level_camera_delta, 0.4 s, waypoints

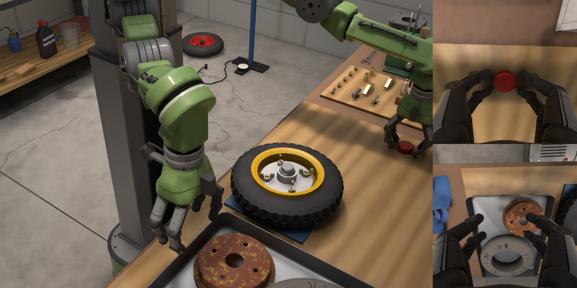R -46 588 534, 0 100 1, 58 -1 81, 72, tips 19 -44 147, 18 44 147, -18 44 147, -18 -44 147. L 496 737 950, 0 100 0, 81 1 -58, 48, tips 18 32 146, 18 -31 146, -18 -32 146, -18 31 147. Base. Camera 1566, 0 61 79, 100 0 0

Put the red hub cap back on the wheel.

R499500500500500500501t500501500i500500500m500500500r500500500 L500500500500500500491t500495500i500504500m500505500r500495500 B500500500
